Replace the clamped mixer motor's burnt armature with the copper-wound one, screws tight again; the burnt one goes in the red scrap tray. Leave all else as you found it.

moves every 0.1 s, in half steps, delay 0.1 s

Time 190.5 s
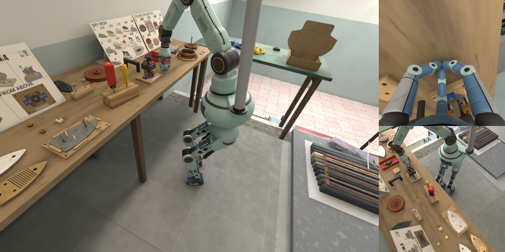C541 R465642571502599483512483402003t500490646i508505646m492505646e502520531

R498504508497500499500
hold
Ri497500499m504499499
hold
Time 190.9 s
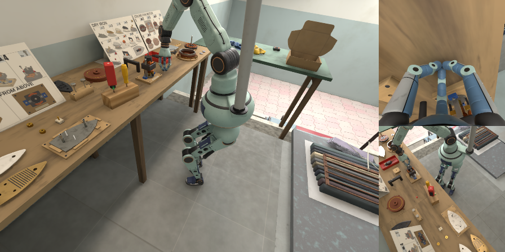C541 R465643572502598482512481403003t500491646i508505646m491505647e501522532

hold
Rt500489500i507506499m494505498
Ri509507499m492507498
Rt500488500i510507499m491507498
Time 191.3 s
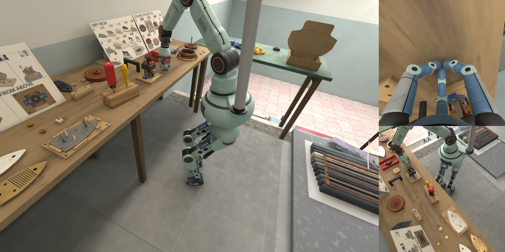C541 R465643572502598482512482403009t500487646i510507646m490506646e501522532

Rt500491501i506502501m494503501
R498502501t500493501
Rt500494502m499499502
hold
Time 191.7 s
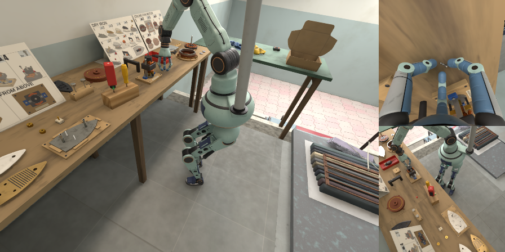C541 R465643572502598482512482402025t500479645i518511646m482510647e501522532

Ri499499500
Rt500495503
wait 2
Rt500495503
R500498500
R500486500500500500500
R500466500502502499500t500497502
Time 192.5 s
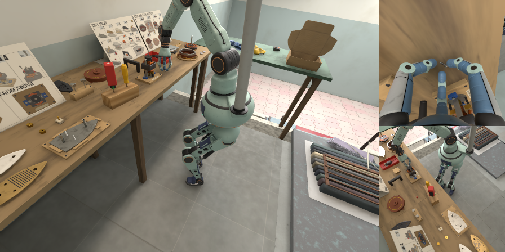C541 R465642572502598482512482402026t500477648i517510646m483510647e502521531

R501444502502506499500t500503499
R503436501505522497500t500493498i510506500m490506500
R506442501510544493500t500480498i521512500m480512500
R510450500513558494500t500473499i528516500m473516500
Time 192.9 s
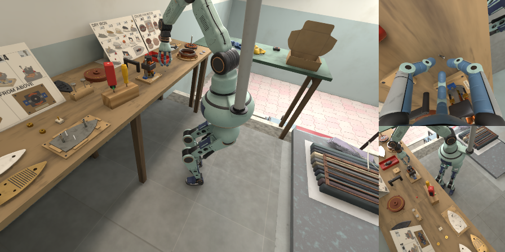C541 R466630572502599485500485401034t500473647i521512646m479512647e507514526

R511454502515562494500t500478499
R511456502514560495500
R510458500512556496500
R508464502509546499500
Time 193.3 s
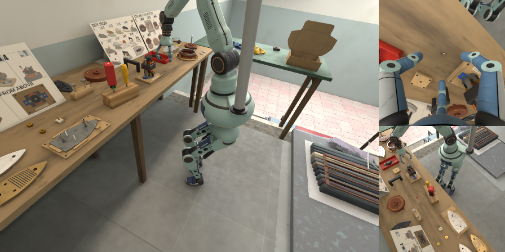C541 R468620573501600495455496411088t500448646i545526647m456526647e512507519

R504476502506530501500
R503486501503516501500m499500500
hold
hold
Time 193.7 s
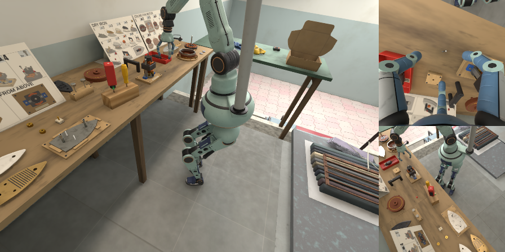C541 R469615573500600499438499421090t500447646i546527646m455527647e514505516

hold
Rt500498501i501501501m498501500
Rt500491502i507504502m492504501
Rt500482503i516509502m484509502
Rt500478500i521512500m480512500
